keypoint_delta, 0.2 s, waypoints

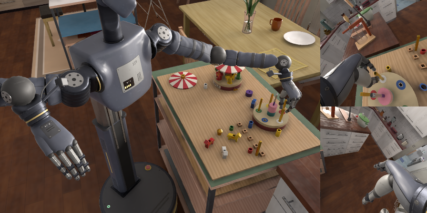R -271 574 440, 0 100 0, 76 0 -65, 96, tips 15 -12 123, 21 106 124, 4 106 125, -13 107 122, -28 104 102. L 560 901 951, -13 98 -11, -51 3 86, 9, tips 15 -30 125, 15 -64 126, 6 -44 69, -10 -41 60, -22 -40 55. Base. Camera 1903, -4 67 74, 100 5 0

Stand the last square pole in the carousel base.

R500500500 L495483497493501507512500488t500509500i499491500m500500501r500500501l501501502 B500500500
